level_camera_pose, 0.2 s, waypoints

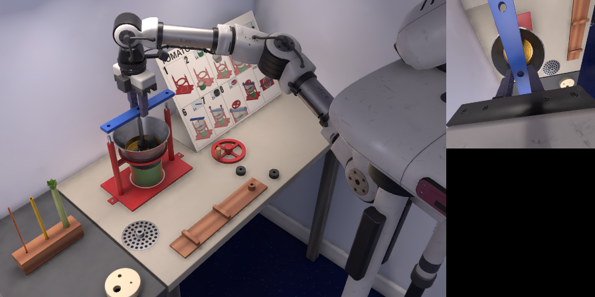R -221 723 984, 0 100 -1, 74 0 -67, 29. Base. Camera 1802, 0 66 75, 100 0 0
R445681496500600499574500433029 B500500500

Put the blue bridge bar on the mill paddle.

R444683497499600500574500433000
